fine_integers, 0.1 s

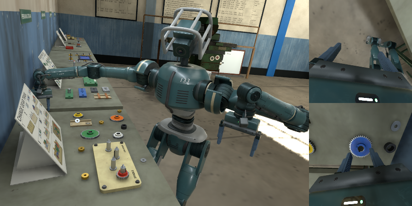R 394 -700 59, 0 1 -100, 93 -36 0, 52. L 272 372 208, -1 0 -100, 0 -100 0, 110. Base. Camera 1049 494 607, -79 -50 -34, -56 82 10
39419,-70002,5911,-25878,-17708,-16,5219,27243,37246,20812,31407,23,-160,11000,0,0,0

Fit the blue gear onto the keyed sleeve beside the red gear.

39474,-69969,5356,-25887,-17709,-5,5219,27239,37236,20810,31409,21,-166,11000,-10,15,-1
